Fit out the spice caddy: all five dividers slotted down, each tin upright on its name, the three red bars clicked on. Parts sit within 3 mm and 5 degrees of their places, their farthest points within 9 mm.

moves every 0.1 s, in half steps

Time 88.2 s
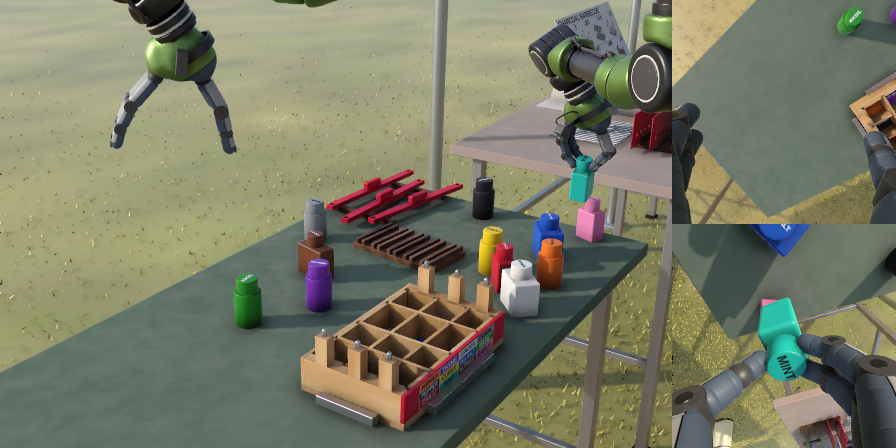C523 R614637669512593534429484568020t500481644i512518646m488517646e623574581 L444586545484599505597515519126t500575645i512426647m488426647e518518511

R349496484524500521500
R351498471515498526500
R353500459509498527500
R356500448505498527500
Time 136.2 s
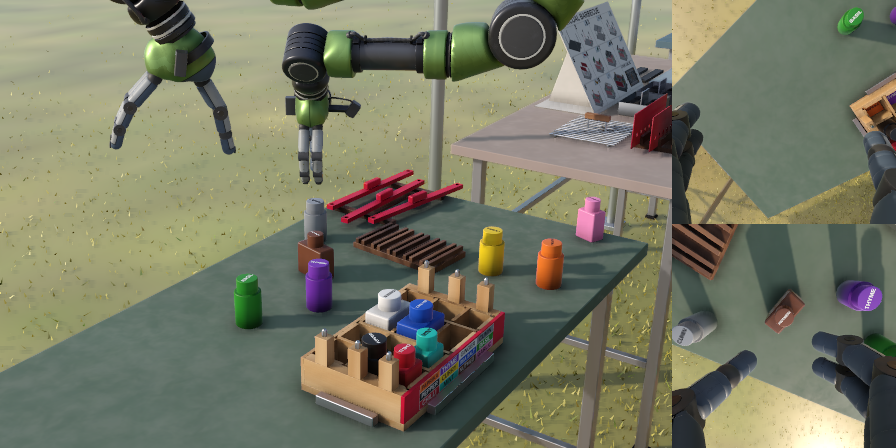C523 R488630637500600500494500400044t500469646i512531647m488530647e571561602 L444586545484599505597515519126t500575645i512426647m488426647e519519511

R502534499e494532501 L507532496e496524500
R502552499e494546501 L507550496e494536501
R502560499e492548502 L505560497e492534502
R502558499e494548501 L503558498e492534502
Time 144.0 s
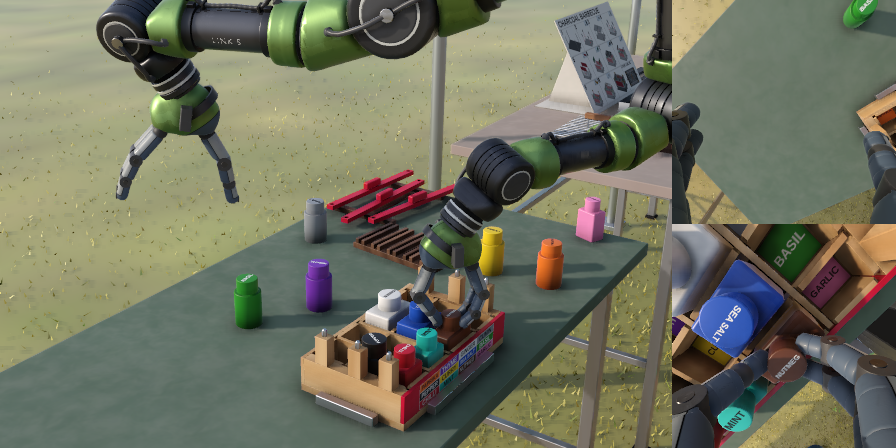C523 R541659554503600501599497516020t500482644i512518646m488519646e631592600 L444604545484599505597515519126t500575645i512426647m488426647e518537511

hold
Rt500509497i500491497m500491497
Rt500500501i500499500m500499500
Rt500499500i500501500m500501500
R502496499t500498500i500503500m500503500
R502484499t500497500i500504500m500504500
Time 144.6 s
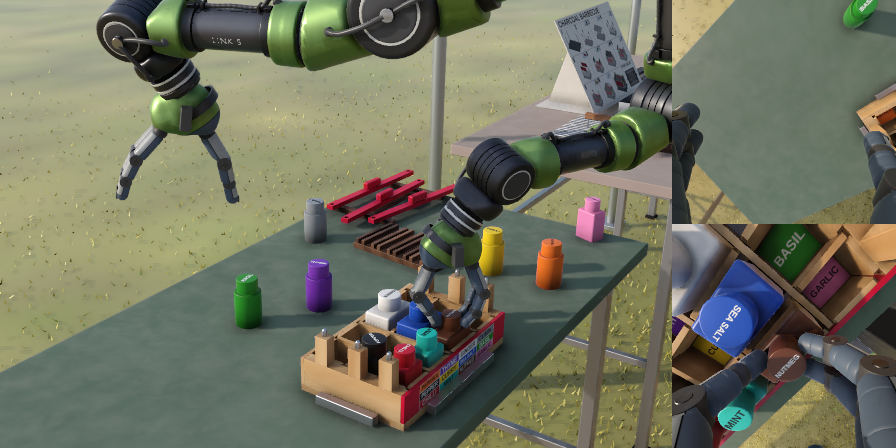C523 R541658554503600500599497516025t500479645i512521647m488522646e631592600 L444604545484599505597515519126t500575645i512426647m488426647e518537511

R499466503t500492500i500509500m500508500
R491450519498506501500t500490500i500510500m500509500
R480444542497510499500i500507500m500506500
R462452573497518499500m500503500
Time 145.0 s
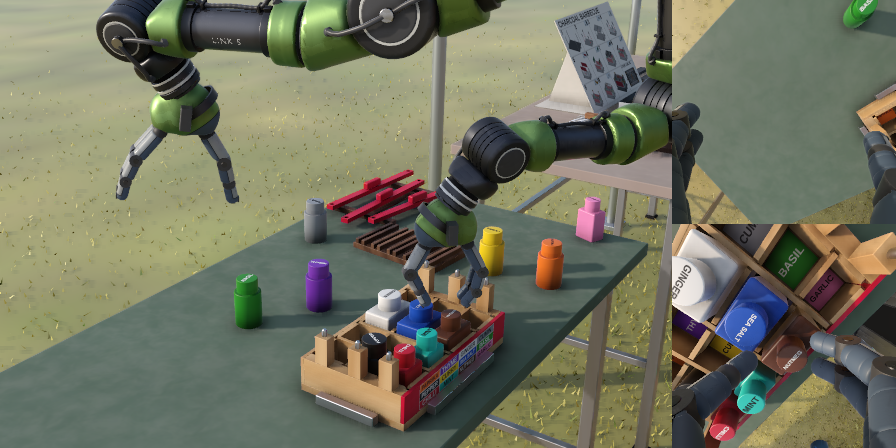C523 R538650558503600499599497513043t500469645i512530647m488530647e632592599 L444604545484599505597515519126t500575645i512426647m488426647e518537511

R446466601497522499500
R436480621496528500500
R434490629494532501500
R433496632495534503500
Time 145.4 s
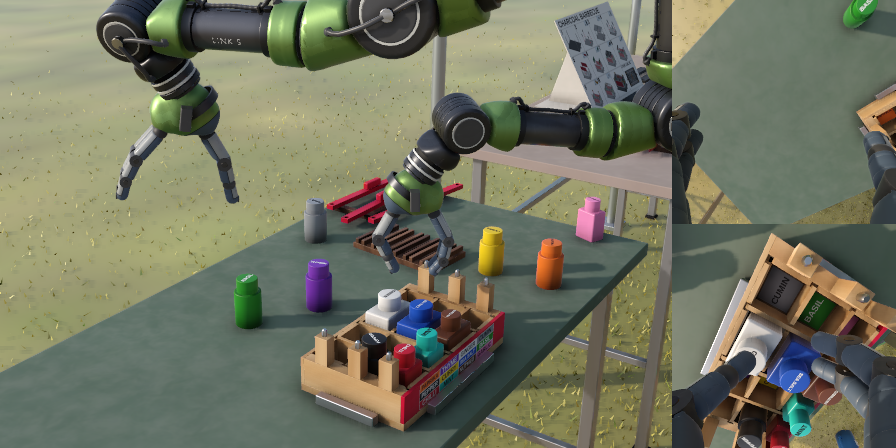C523 R527647579503600495600497496045t500468645i512530647m488530647e630593595 L444604545484599505597515519126t500575645i512426647m488426647e518537511

R435500633497536502500
R435500633497538502500
R437498634495538503500
R440498635495538503500
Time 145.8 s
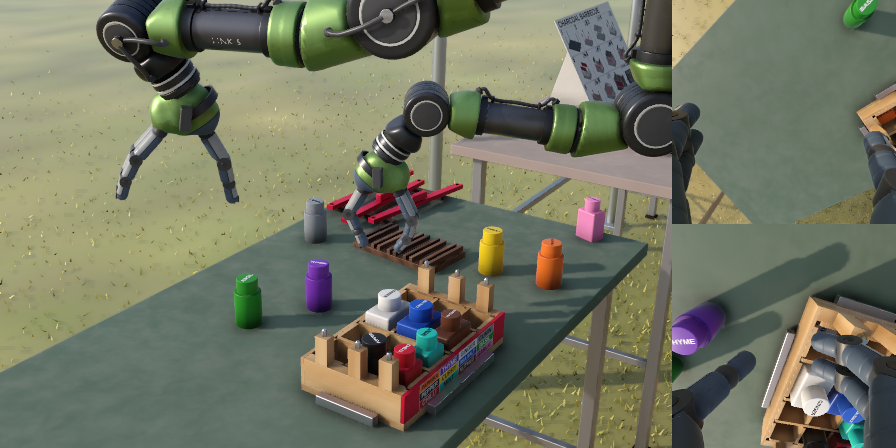C523 R516647602500600491597498474045t500468645i512530647m488530647e620593593 L444604545484599505597515519126t500575645i512426647m488426647e518537511

R441498637496540505500
R444500637496540505500
R444500637496540505500
R446498638498538504500
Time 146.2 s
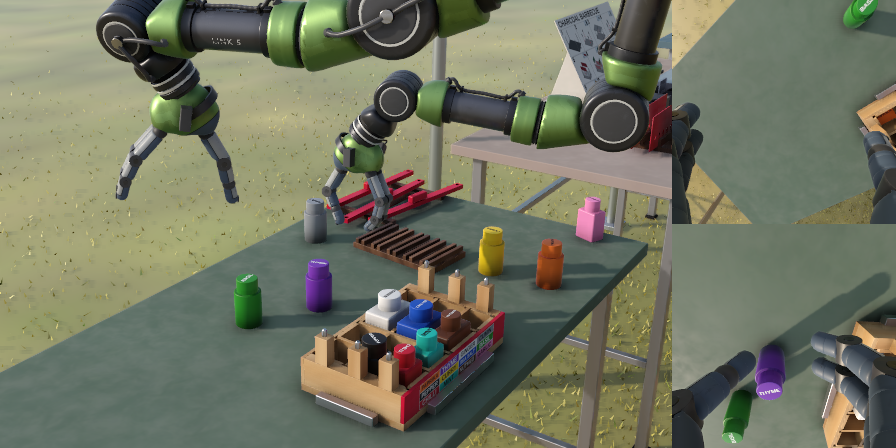C523 R506647623496599488589498455045t500468645i512530647m488530647e608593596 L444604545484599505597515519126t500575645i512426647m488426647e519537511

R446498638498536504500
R451498638499536505500
R451498638499534505500
R454496638499532505500
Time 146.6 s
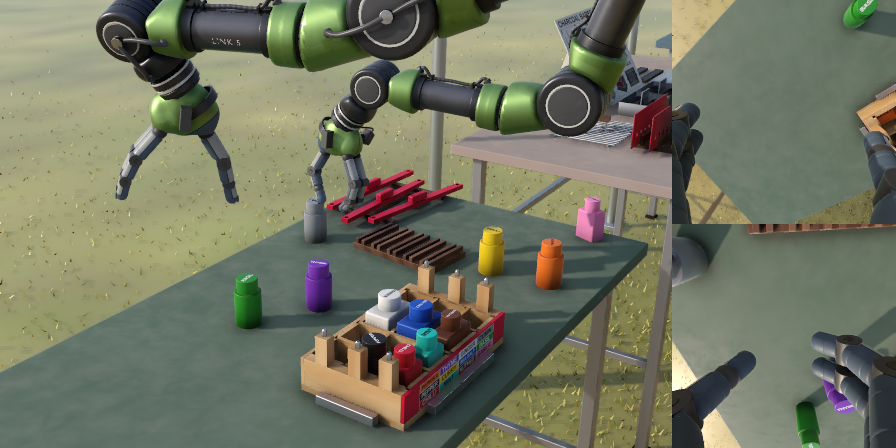C523 R496648650490599487576499435045t500468645i512530647m488530647e594589605 L444604545484599505597515519126t500575645i512426647m488426647e519537511

R456496639499530505500
R463496631498526504500
R468496619499522503500
R476496593501516502500
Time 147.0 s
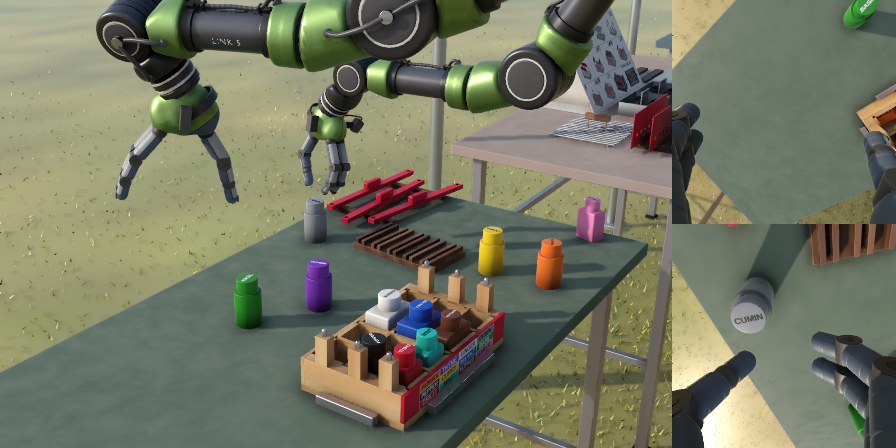C523 R489647672486598487565499424045t500468645i512530647m488530647e581582617 L444604545484599505597515519126t500575645i512426647m488426647e519537511

R483496566501510502500
R492496535
R497496515
hold
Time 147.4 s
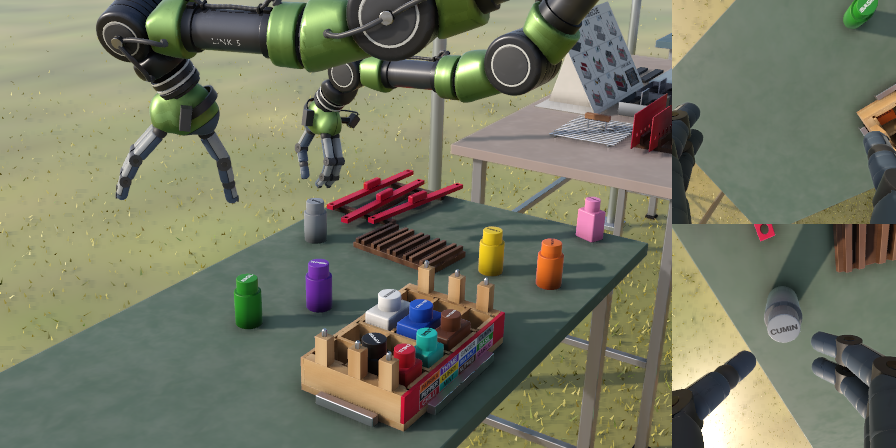C523 R487647679486598487563499422045t500468645i512530647m488530647e576577623 L444604545484599505597515519126t500575645i512426647m488426647e519538511

hold
hold
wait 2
R501496495
hold
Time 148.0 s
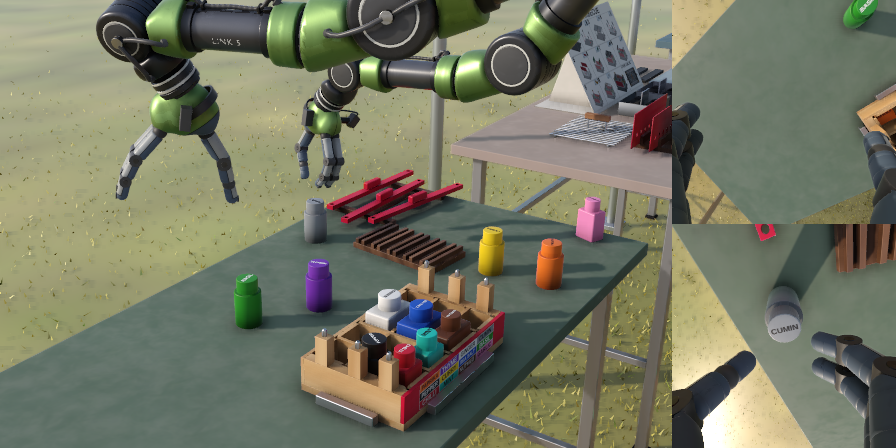C523 R487647679485598488563499422045t500468645i512530647m488530647e576577623 L444604545484599505597515519126t500575645i512426647m488426647e519537511

hold
hold
R502518496
R503540498
R503562498
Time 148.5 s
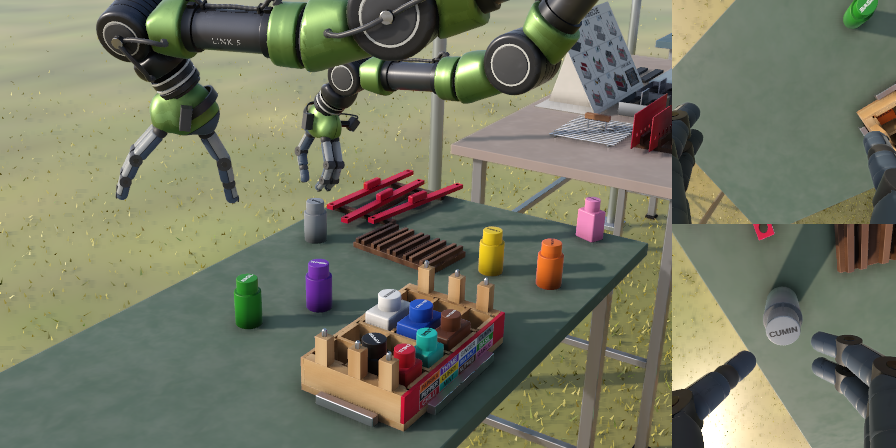C523 R487649679486598488563499422045t500468645i512530647m488530647e576577623 L444604545484599505597515519126t500575645i512426647m488426647e519538511

R502568499501500502500
R502558496
R502538496
R502520496
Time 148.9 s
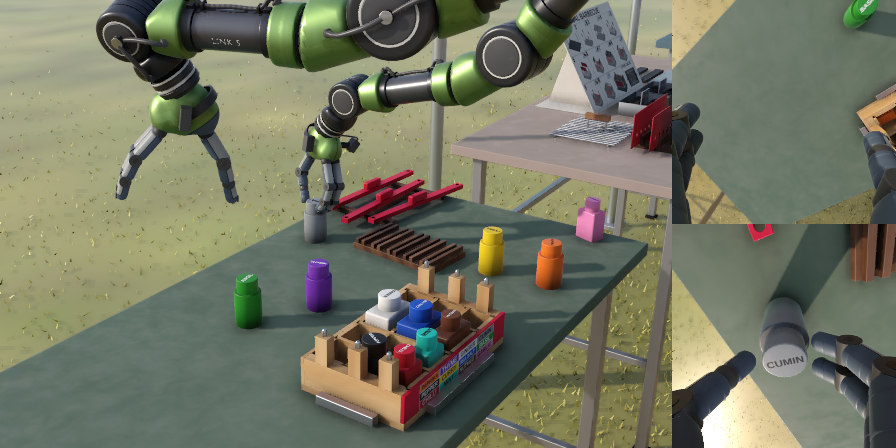C523 R487661679485598488563500422045t500468645i512530647m488530647e573574625 L444604545484599505597515519126t500575645i512426647m488426647e519538511

hold
hold
R503496498
hold
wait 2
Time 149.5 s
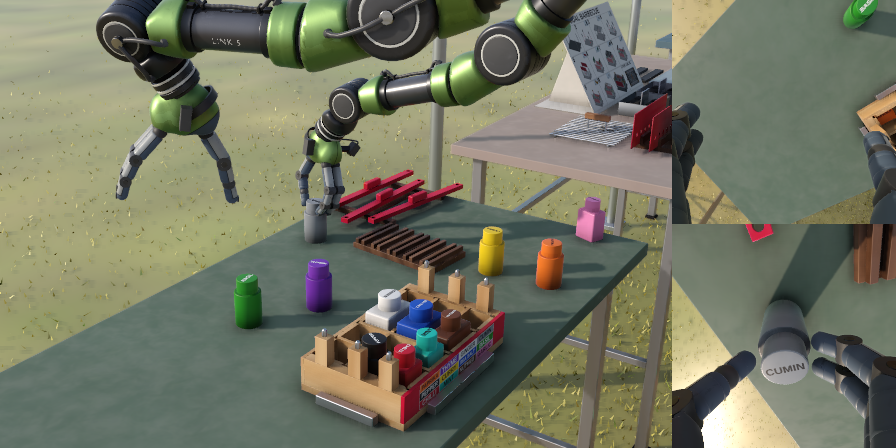C523 R487662679485598488563500422045t500468645i512530647m488530647e572574626 L444604545484599505597515519126t500575645i512426647m488426647e519538511

hold
Rt500504501i500494500m500495500
hold
Rt500505500i500494500m500495500
Rt500506500i500494500m500495500
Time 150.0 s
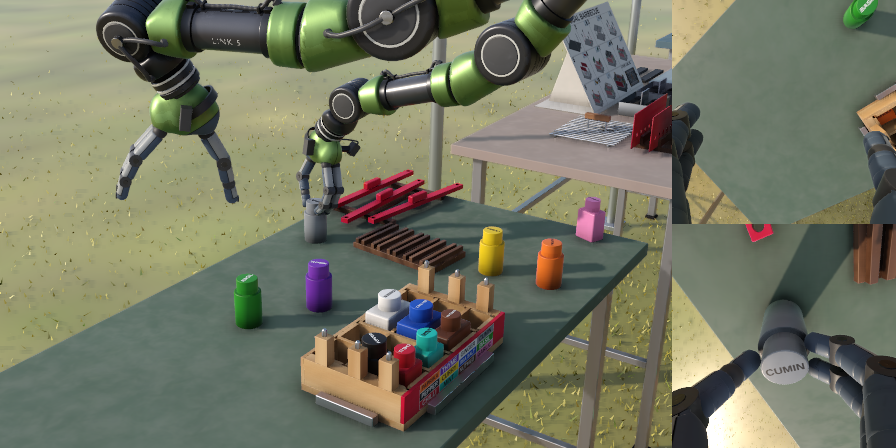C523 R487662679485598488563500422035t500473646i512524647m488525647e572574626 L444604545484599505597515519126t500575645i512426647m488426647e519538511

Rt500506500i500494500m500495500
Rt500505500i500494500m500495500
Rt500500499i500499499m500495500
Rt500506498i500495498m500497499
Rt500515495i500489496m500492497
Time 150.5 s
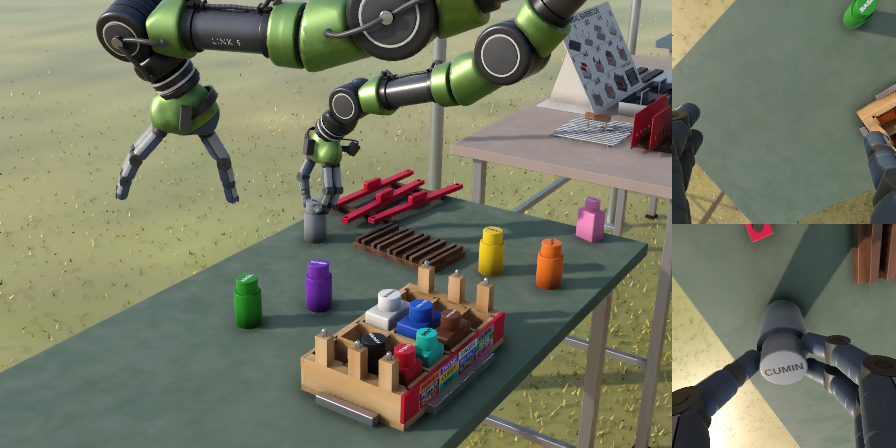C523 R487662679485598488563500422030t500475646i512522647m488521647e572574626 L444604545484599505597515519126t500575645i512426647m488426647e519538511

Rt500523492i500484495m500486495
R502488496t500523491i500482494m500485495
R502472496m500485494
R504448491t500520492i500481493m500484494
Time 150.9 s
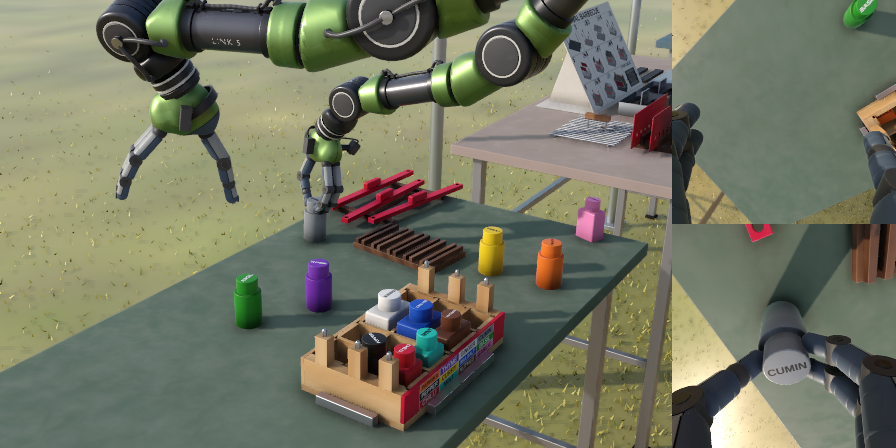C523 R487661679485598488563500422027t500478645i512522647m488521647e573575625 L444604545484599505597515519126t500575645i512426647m488426647e519538511

R508422482
R520406458
R532402432
R545412406499500498500
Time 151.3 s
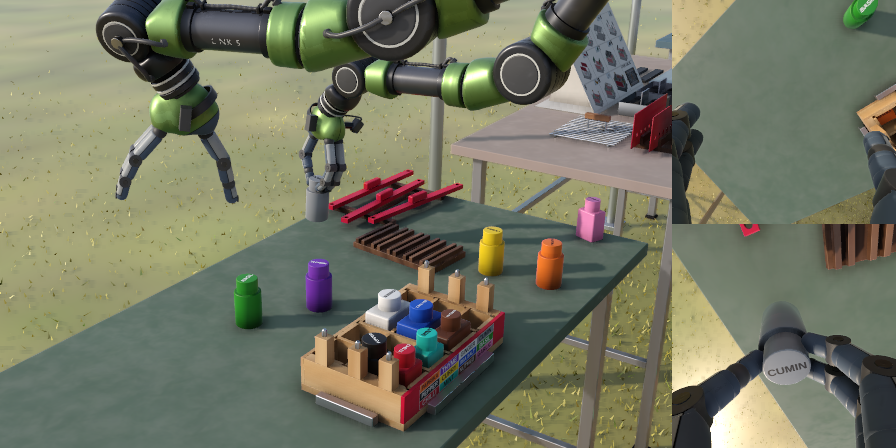C523 R488649675485598488563500422027t500478645i512522647m488521646e581581618 L444604545484599505597515519126t500575645i512426647m488426647e519538511

R553426388
R557444376
R559458371
R559470368498500497500
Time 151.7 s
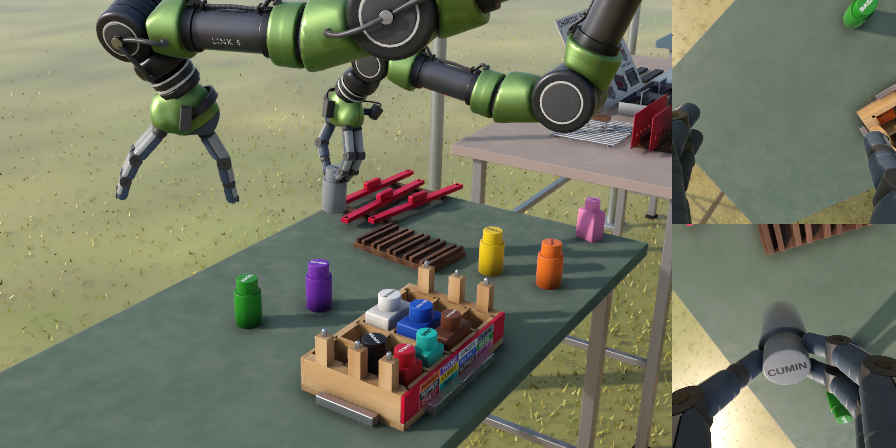C523 R498636653485598488563500422027t500478645i512522647m488521646e594589606 L444604545484599505597515519126t500575645i512426647m488426647e519537511

R559476368
R561484367
R561488367
R561492367
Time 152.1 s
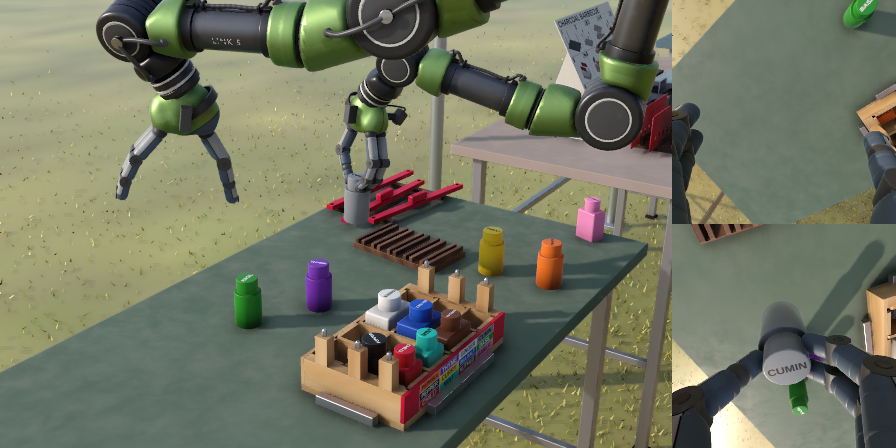C523 R509632631486598488563499422027t500478645i512522647m488521646e608593596 L444604545484599505597515519126t500575645i512426647m488426647e519537511

R561494367499498498500
R561498367
R559500368
R559508368496500498500
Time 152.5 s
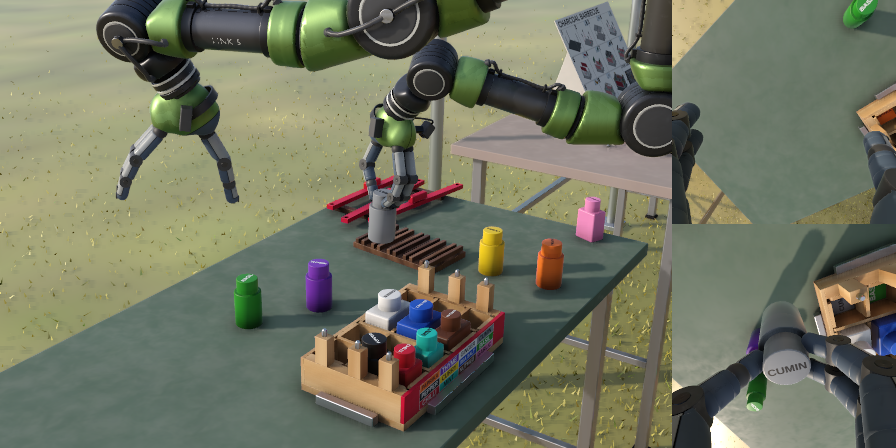C523 R519632608487598488563499422027t500478645i512522647m488521646e622593592 L444604545484599505597515519126t500575645i512426647m488426647e518537511

R558516373
R551530389
R538546415
R526556445
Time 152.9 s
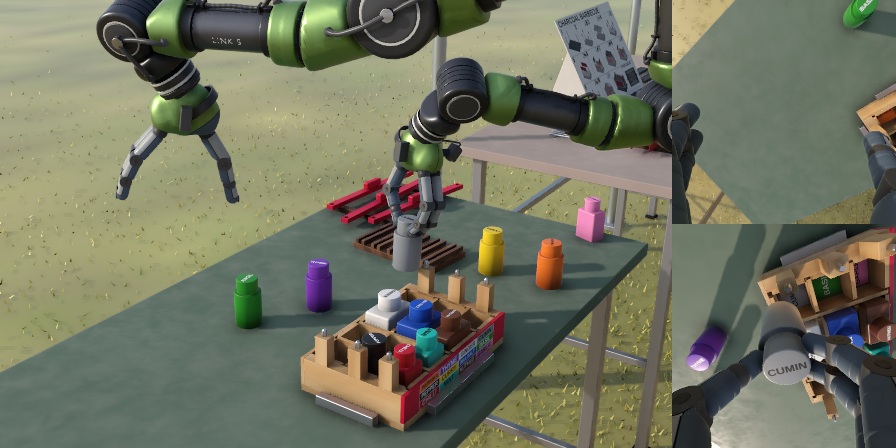C523 R527635590488598487563498422027t500478645i512522647m488521646e631593594 L444604545484599505597515519126t500575645i512426647m488426647e518537511

R514556473
R506544490
hold
R502508499
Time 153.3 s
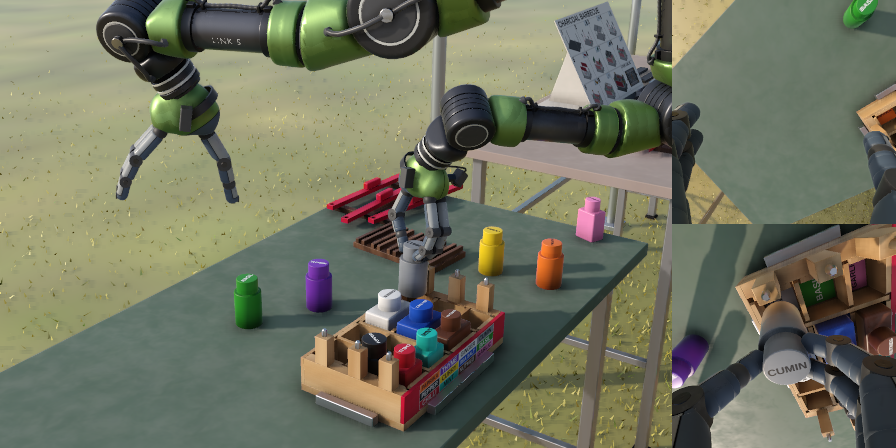C523 R529644585488598486563497422027t500478645i512522647m488521646e632592595 L444604545484599505597515519126t500575645i512426647m488426647e518537511

hold
hold
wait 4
R501498502
hold
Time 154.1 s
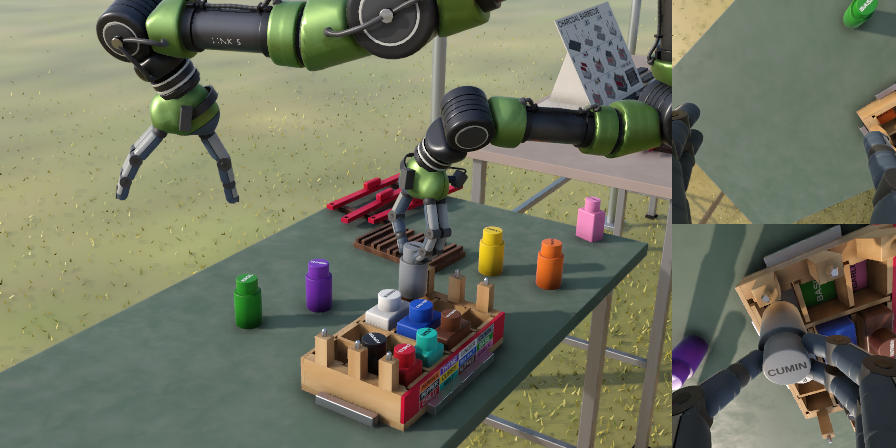C523 R529645585488598486563497422027t500478645i512522647m488521646e632592595 L444604545484599505597515519126t500575645i512426647m488426647e518537511

hold
hold
R502504499
R503510498499500498500
R503518498
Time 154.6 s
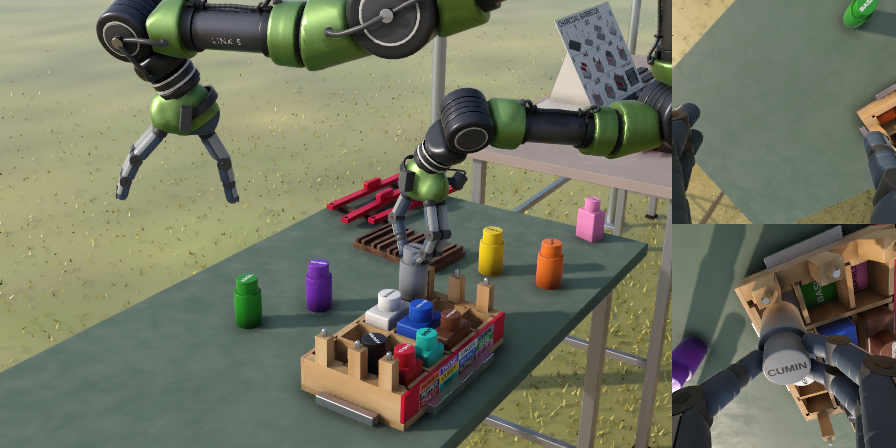C523 R529646585489598486563496422027t500478645i512522647m488521646e632592595 L444604545484599505597515519126t500575645i512426647m488426647e518537511

R502526499
R502540499t500519493m500483493
R502548499
R502550499
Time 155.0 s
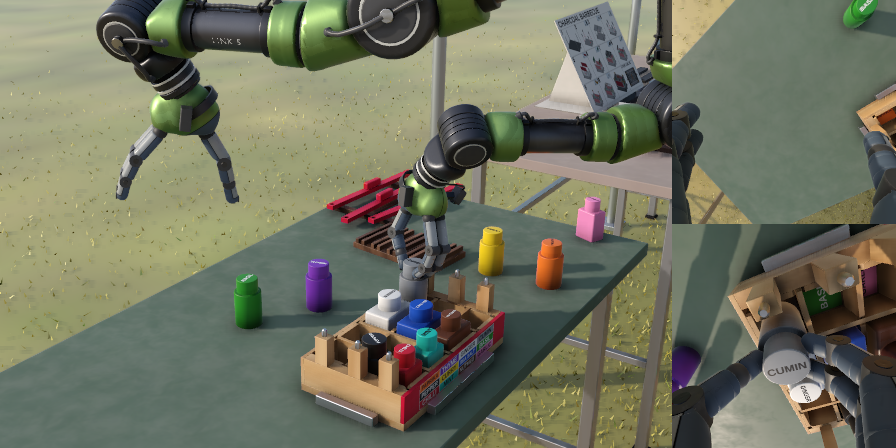C523 R529653585489598486563496422027t500478645i512522647m488521646e632593595 L444604545484599505597515519126t500575645i512426647m488426647e518537511

R502544499
R502532499
R503518501
R503508501
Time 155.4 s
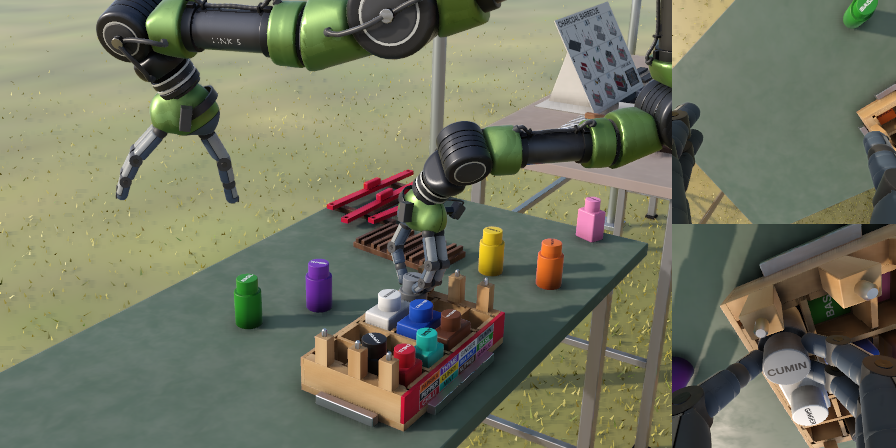C523 R529659585489598486563496422027t500478645i512522647m488521646e631593595 L444604545484599505597515519126t500575645i512426647m488426647e518537511

hold
R502500499
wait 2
Rt500510497i500490497m500491497
Rt500501500i500499500m500499500
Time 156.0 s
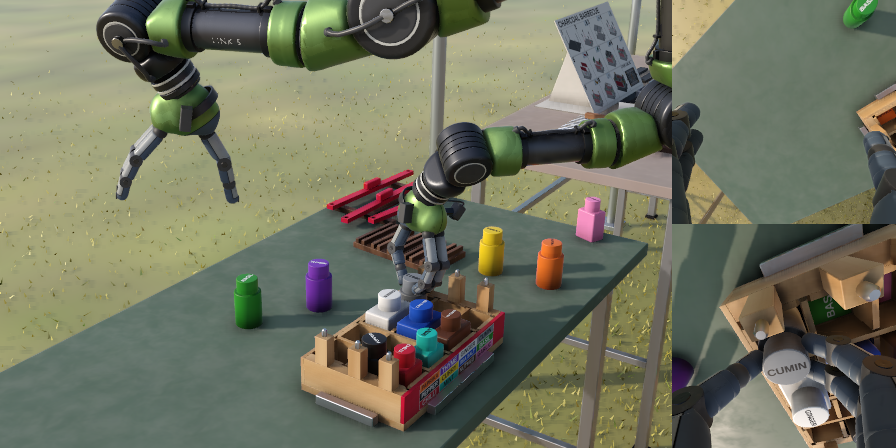C523 R529659585489598486563496422027t500478645i512522647m488521646e631593595 L444604545484599505597515519126t500575645i512426647m488426647e518537511

Rt500499500i500502500m500501500
R502496499t500498500i500503500m500503500
R502482499t500497500i500504500m500504500
R498466501t500493500i500507500m500507500
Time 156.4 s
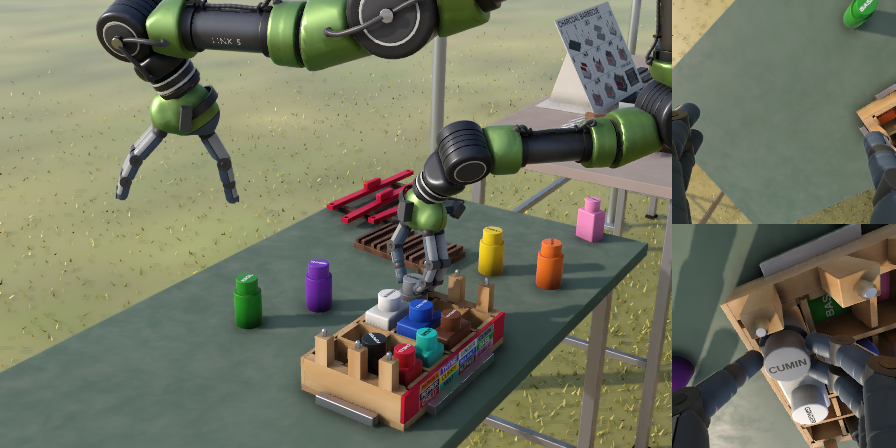C523 R529658585489598486563496422033t500475645i512525647m488524647e631593595 L444604545484599505597515519126t500575645i512426647m488426647e518537511

R484450509502502499500
R464444519505502497500
R430450534508504493500i500501499
R403464548511506491500
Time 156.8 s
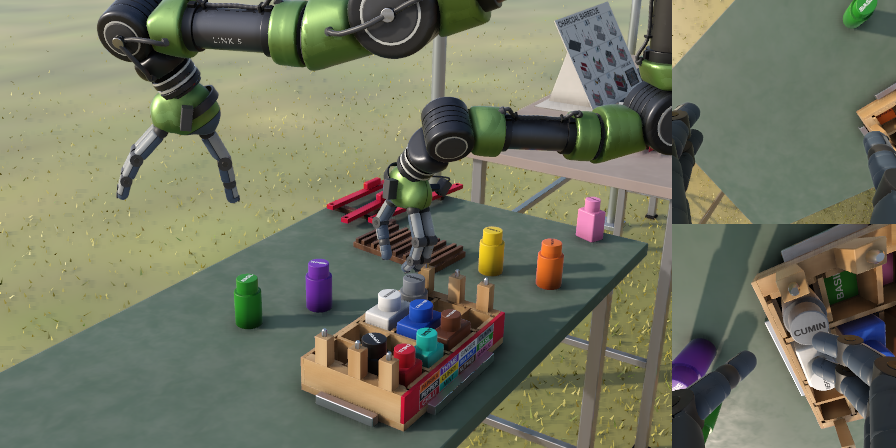C523 R521649589491599489562497421044t500469645i512531647m488530647e626593594 L445604545484599505597515519126t500575645i512426647m488426647e518537511

R382478560514508487500
R375488564516508488500
R380492561515508489500
R393496556511506491500
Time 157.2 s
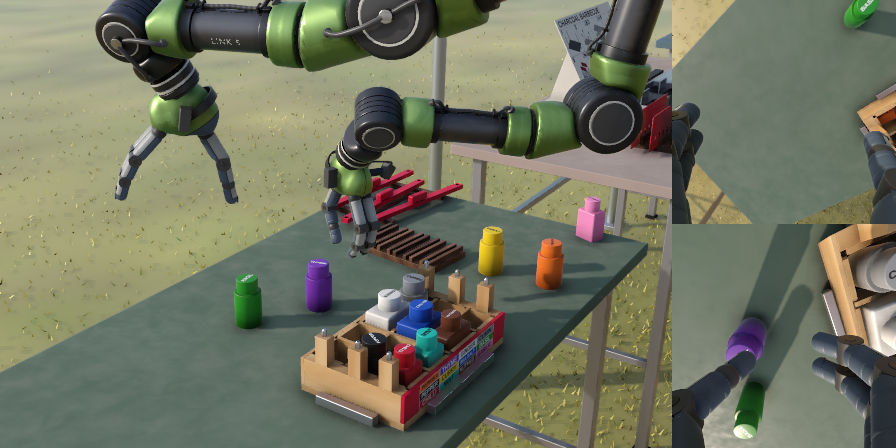C523 R500648600498600497558499418045t500469645i512530646m488530647e601592591 L444604545484599505597515519126t500575645i512426647m488426647e518537511

R417496544509504495500
R442496532505504497500
R468496516
hold
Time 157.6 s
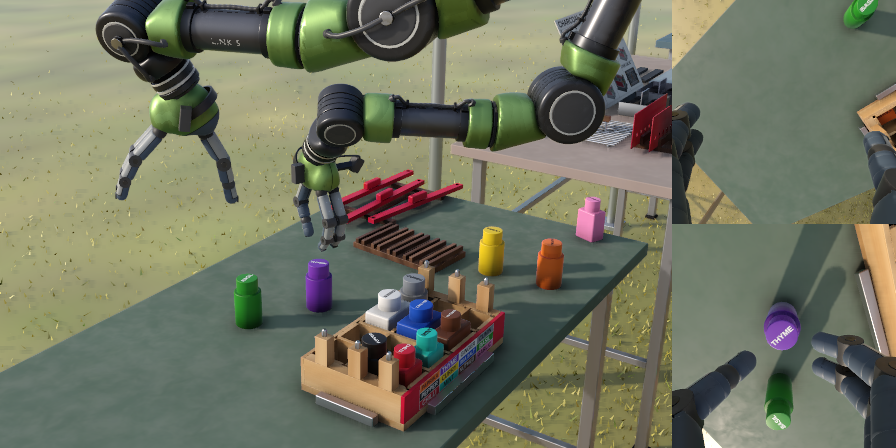C523 R490647605500600500556500417045t500469645i512530646m488530647e587588592 L444604545484599505597515519126t500575645i512426647m488426647e519538511

hold
hold
hold
R503520501
R504542502
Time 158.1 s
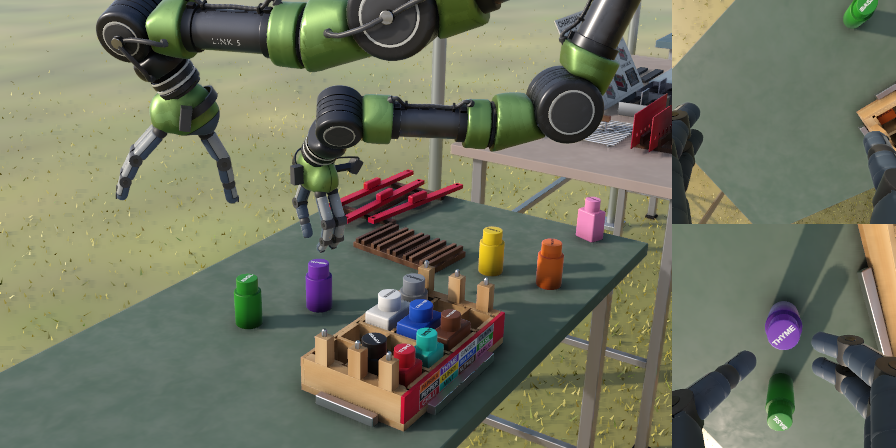C523 R490649605500600500556500417045t500469645i512530646m488530647e587588592 L444604545484599505597515519126t500575645i512426647m488426647e519537511

R504564502
R504568502
R503558501
R502540499
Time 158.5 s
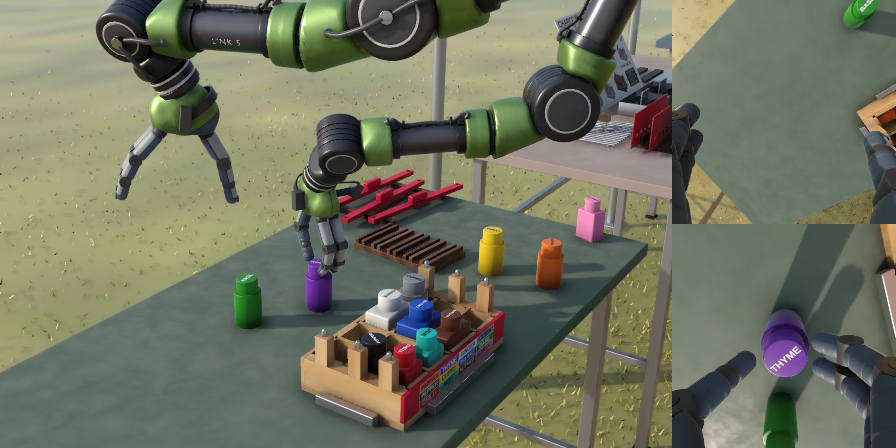C523 R490659606500600500556500417045t500469645i512530646m488530647e585587592 L444604545484599505597515519126t500575645i512426647m488426647e519537511

R502522499
hold
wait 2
Rt500504500i500496500m500496500
Rm500495500
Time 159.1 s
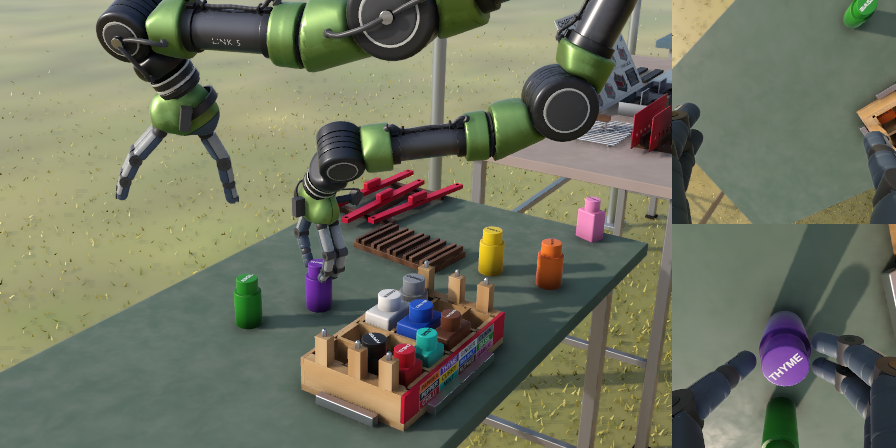C523 R490662606500600500556500417043t500469645i512530646m488530647e585587592 L444604545484599505597515519126t500575645i512426647m488426647e519537511

Rt500505500i500496500m500495500
Rt500504500i500496500m500495500
Rt500504500i500496500m500495500
Rt500504500i500496500m500495500
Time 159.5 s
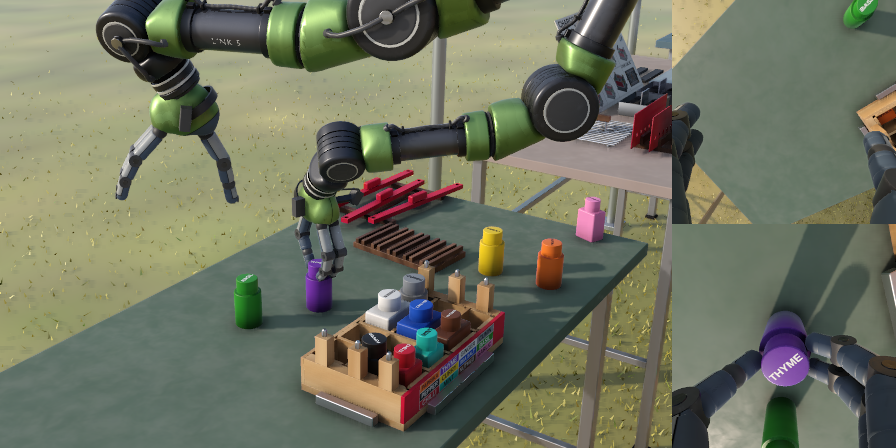C523 R490662606500600500556500417032t500475645i512525646m488524647e585587592 L444604545484599505597515519126t500575645i512426647m488426647e519537511

Rt500501500i500496500m500495500
Rt500499500i500496500m500500499
Ri500496500m500501499
Rt500509498i500496499m500494498
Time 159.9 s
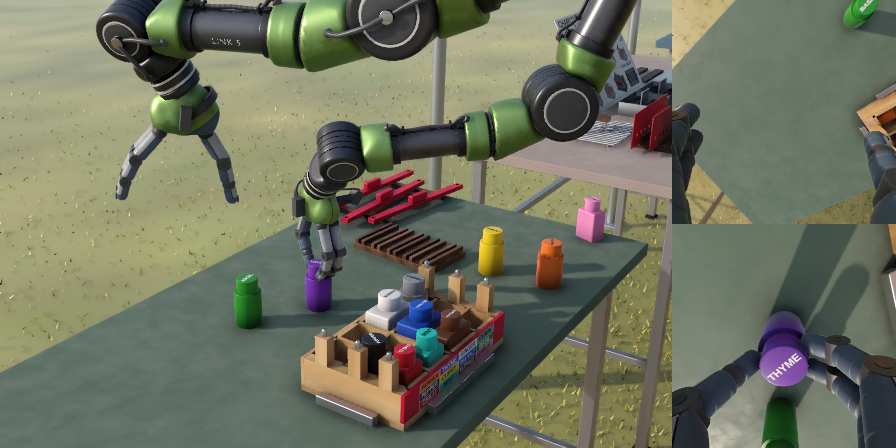C523 R490662606500600500556500417031t500474646i512521647m488523646e585587592 L444604545484599505597515519126t500575645i512426647m488426647e519537511

Rt500517495i500492497m500487497
R502498499t500514496i500493498m500489498
R502494499t500514495i500491497m500488497
R503480498t500514495i500490497m500487496
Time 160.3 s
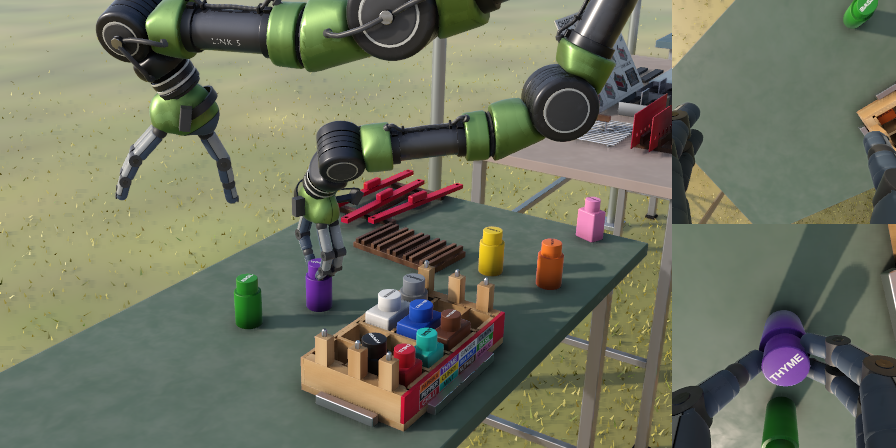C523 R490662606500600500556500417027t500477645i512521646m488522647e585587592 L444604545484599505597515519126t500575645i512426647m488426647e519537511

R502458496
R506430483500498500500t500515495i500489496m500486495
R514410464500496500500
R528408433499494498500t500516494i500488496m500485495
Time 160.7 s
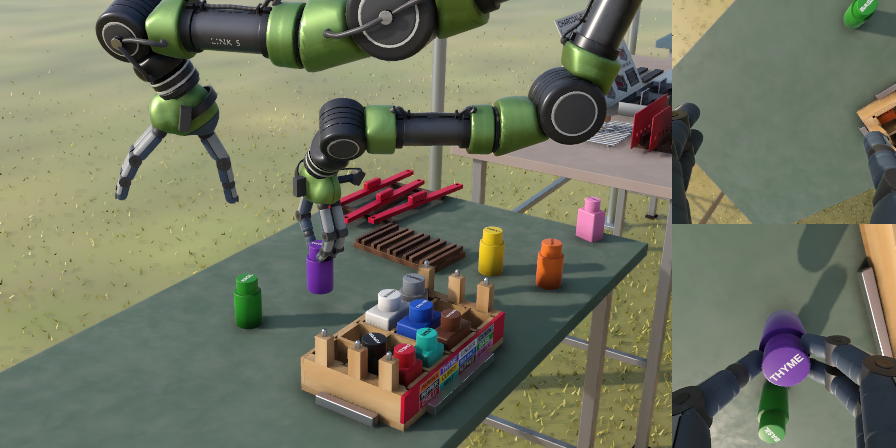C523 R491650602500600500557500418027t500477645i512521646m488522646e588588591 L444604545484599505597515519126t500575645i512426647m488426647e519537511

R538420406499494498500t500518493i500486495m500483494
R546440380499494498500t500520492i500485495m500482494
R552458363499494498500
R554474355498494497500t500519493
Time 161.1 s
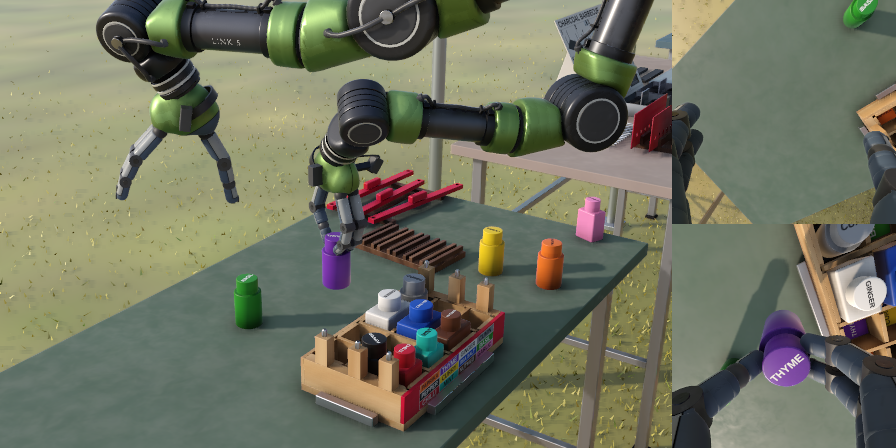C523 R498641585500600500560500420026t500478645i512521646m488522646e593590587 L444604545484599505597515519126t500575645i512426647m488426647e519537511

R555486356496494498500
R550500368496494498500
R542514390
R529528427
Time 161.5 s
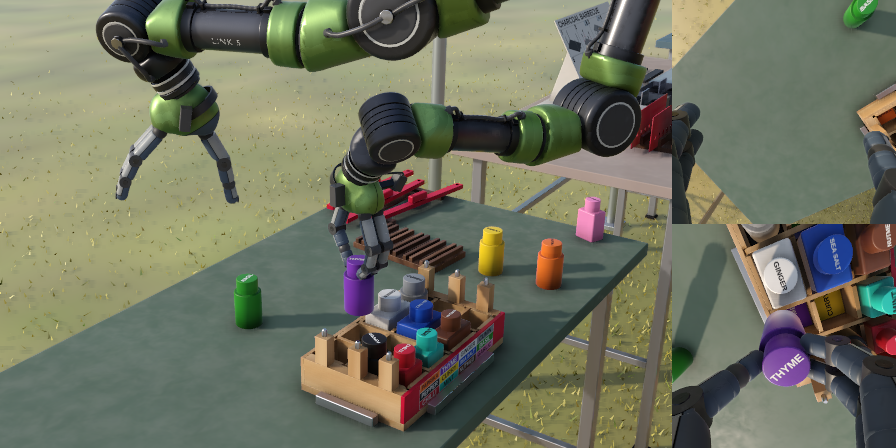C523 R507641560502600499562498422026t500478645i512521646m488522646e596590583 L444604544484599505597515519126t500575645i512426647m488426647e519537511

R516536460499498498500
R508528486
hold
R502502499498500501500
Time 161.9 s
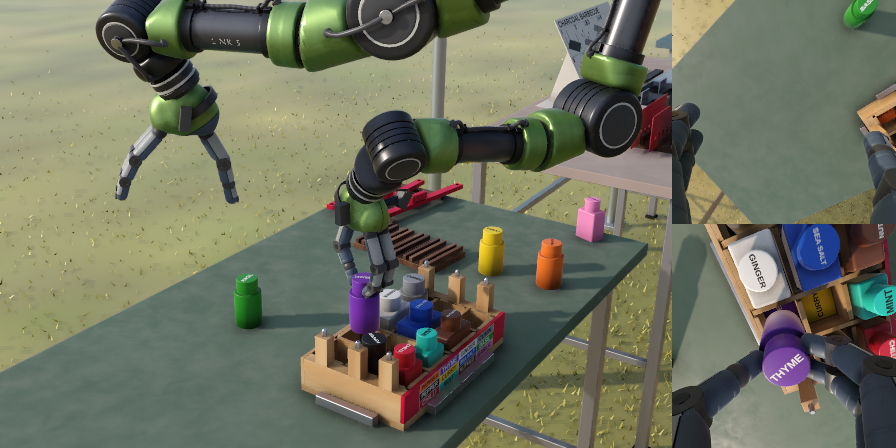C523 R509645556502600498563497422026t500478645i512521646m488522646e597590581 L444604544484599505597515519126t500575645i512426647m488426647e519537511

hold
hold
R503504501498500501500
R503510501497500502500
R503520501
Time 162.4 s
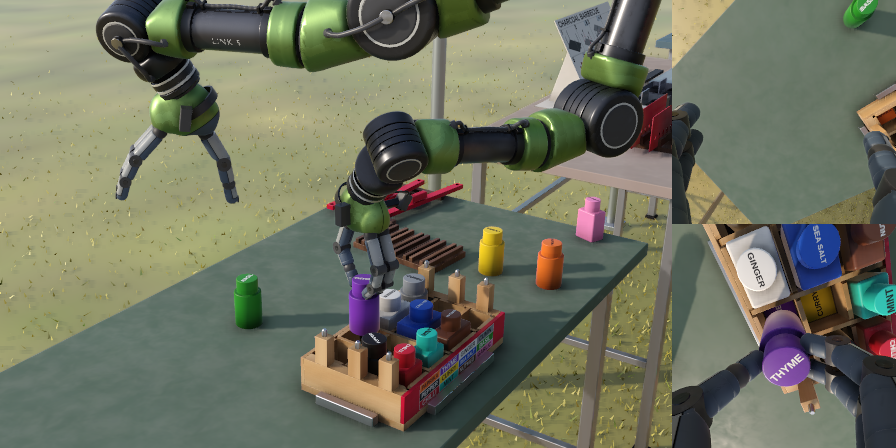C523 R508646556502600498563497422026t500478645i512521646m488522646e597590582 L444604544484599505597515519126t500575645i512426647m488426647e519537511

R503528501
R502540499
R502548499
R502548499
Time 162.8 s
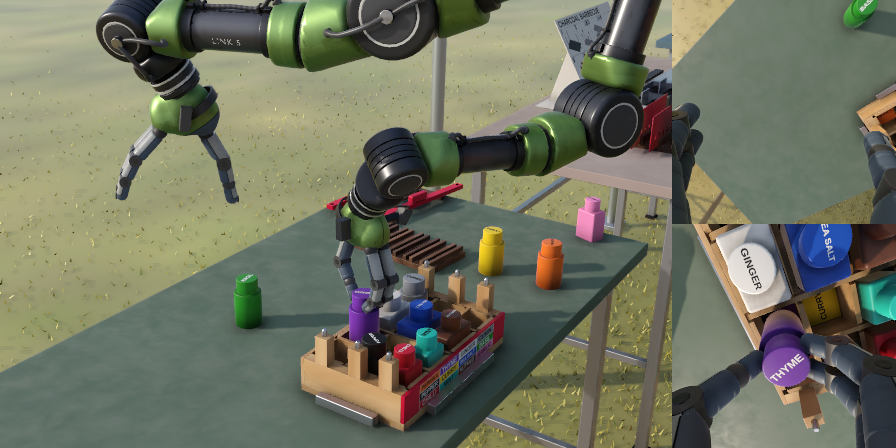C523 R508653556501600497563496422026t500478645i512521646m488522646e597590582 L444604545484599505597515519126t500575645i512426647m488426647e519537511

R503542501
R503530501
R503518501
R502508499m500481493
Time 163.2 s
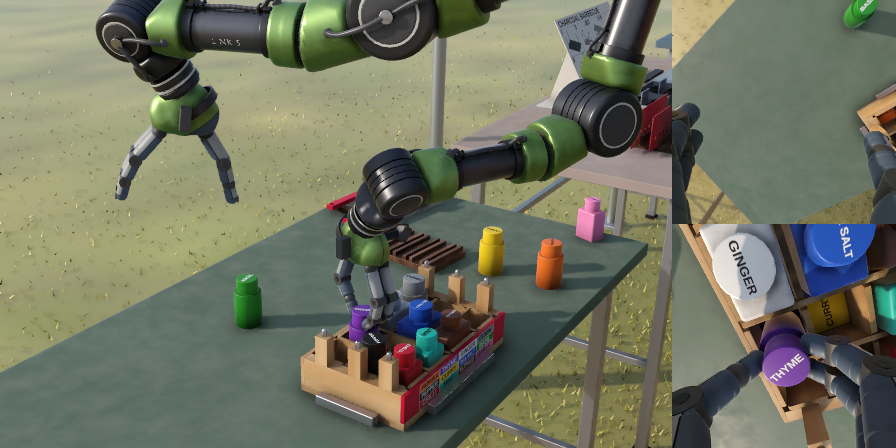C523 R509659556501600497563496422026t500478645i512521646m488522646e597590582 L444604544484599505597515519126t500575645i512426647m488426647e519537511

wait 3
Rt500509497i500492498m500490497
Rt500501500i500499500m500499500
R503498501t500499500i500502500m500501500
R503496501t500498500i500503500m500503500
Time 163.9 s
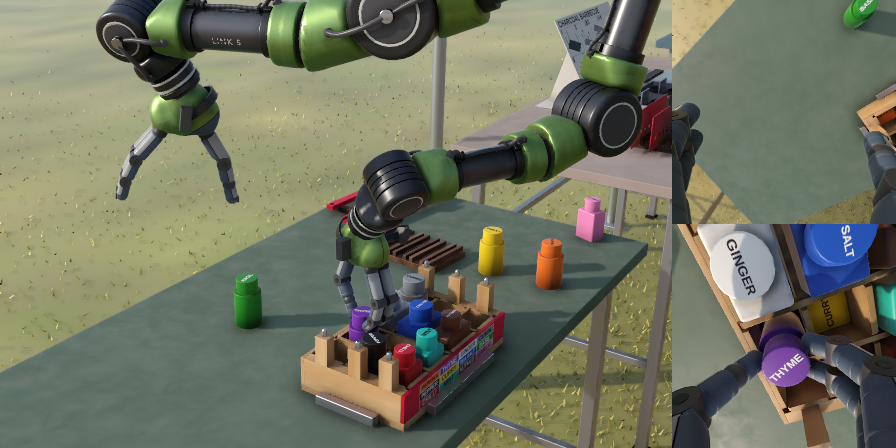C523 R509659556501600496563496422029t500476645i512522646m488523647e596590582 L444604544484599505597515519126t500575645i512426647m488426647e518537511

R503482501t500497500i500504500m500504500
R499466503t500493500i500507500m500507500
R485450514499498503500
R465444527498496504500
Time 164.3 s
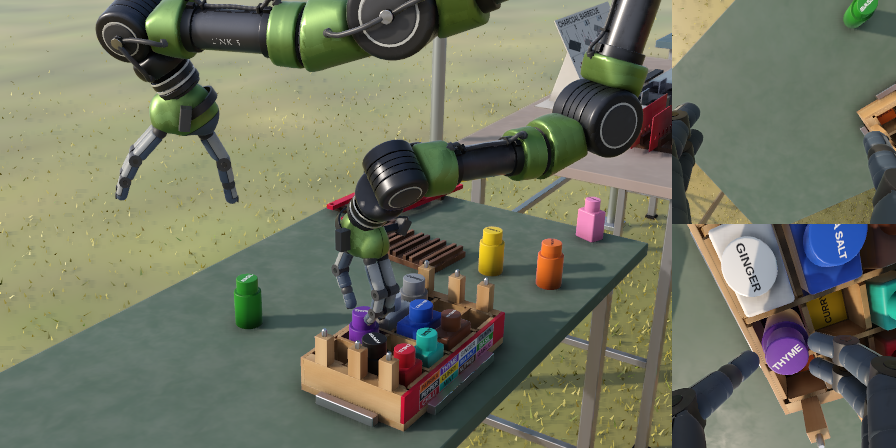C523 R508655557501600496563497422041t500470645i512528646m488529647e597590582 L444604544484599505597515519126t500575645i512426647m488426647e519537511

R434450550497494506500
R409464570496492509500
R391478583495490512500
R385490588494488513500
